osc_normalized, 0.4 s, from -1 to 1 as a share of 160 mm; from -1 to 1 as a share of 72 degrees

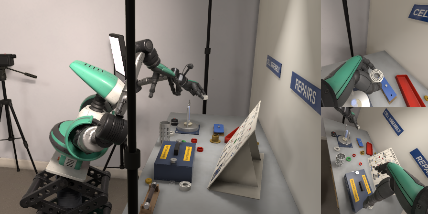R 434 -245 332, 0 -1 -100, 91 42 0, 96, tips 15 -12 123, 21 106 124, 4 106 125, -13 107 122, -28 104 102. L 719 215 203, 62 -34 -71, -48 -88 0, 26, tips 15 -18 124, 15 -73 126, 6 -45 64, -10 -42 57, -22 -42 52. Base. Camera 297 -1473 629, 10 96 -28, 100 -10 1

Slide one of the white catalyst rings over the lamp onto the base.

[0.000, 0.000, 0.000, 0.000, 0.000, 0.000, -1.00, 0.000, 0.000, 0.000, 0.000, 0.000, 0.000, 0.000, 0.000, 0.000, 0.000, 0.000, 0.000, 0.000, 0.000, 0.000, -0.157, -0.047, -0.170, 0.005, 0.000, 0.160, 0.77, 0.000, 0.000, 0.000, 0.000, 0.000, 0.000, 0.000, 0.000, 0.000, 0.000, 0.000, 0.000, 0.000, 0.000, 0.000, 0.000, 0.000, 0.000]
